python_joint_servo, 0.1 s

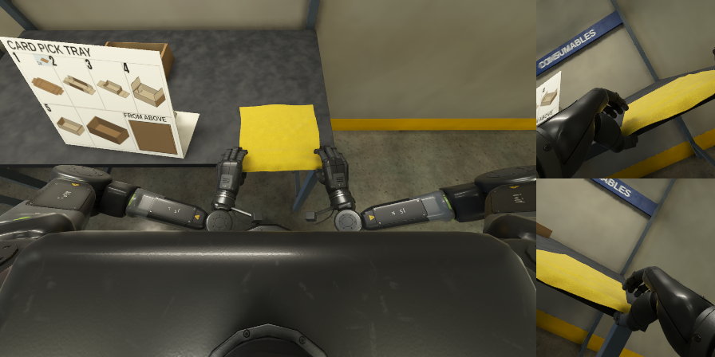R joints 48 50 -121 119 -63 -86 128, 357 -160 12, 73 21 -65, 67 0 75, 47, tips 15 17 124, 21 78 125, 4 80 125, -13 77 122, -27 80 109. L joints 44 37 -116 117 -58 -91 119, 353 79 9, 73 -21 -66, -67 0 -74, 51, tips 15 -16 124, 21 -81 125, 4 -81 125, -13 -79 121, -28 -81 109. Torso joints 327. Base. Head 0 66. Camera 58 -1 574, 39 0 -92, 0 -100 0
right.servo_j([0.843, 0.881, -2.111, 2.083, -1.096, -1.503, 2.240])
right.gripper.move(0.047)
right.move_thumb(0.015, 0.017, 0.124)
right.move_index(0.021, 0.078, 0.125)
right.move_middle(0.004, 0.080, 0.125)
right.move_ring(-0.013, 0.077, 0.122)
right.move_little(-0.027, 0.080, 0.109)
left.servo_j([0.767, 0.643, -2.021, 2.035, -1.012, -1.591, 2.080])
left.gripper.move(0.051)
left.move_thumb(0.015, -0.016, 0.124)
left.move_index(0.021, -0.081, 0.125)
left.move_middle(0.004, -0.081, 0.125)
left.move_ring(-0.013, -0.079, 0.121)
left.move_little(-0.028, -0.081, 0.109)
torso.move(0.327)
base.move(0.000, 0.000, 0.000)
head.move(0.001, 1.152)

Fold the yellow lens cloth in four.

right.servo_j([0.843, 0.887, -2.112, 2.096, -1.099, -1.505, 2.233])
right.gripper.move(0.046)
right.move_thumb(0.015, 0.018, 0.124)
right.move_index(0.021, 0.077, 0.126)
right.move_middle(0.004, 0.080, 0.126)
right.move_ring(-0.013, 0.076, 0.122)
right.move_little(-0.027, 0.079, 0.109)
left.servo_j([0.767, 0.651, -2.021, 2.058, -1.015, -1.599, 2.064])
left.gripper.move(0.047)
left.move_thumb(0.015, -0.018, 0.124)
left.move_index(0.021, -0.078, 0.126)
left.move_middle(0.004, -0.079, 0.125)
left.move_ring(-0.012, -0.077, 0.121)
left.move_little(-0.028, -0.080, 0.109)
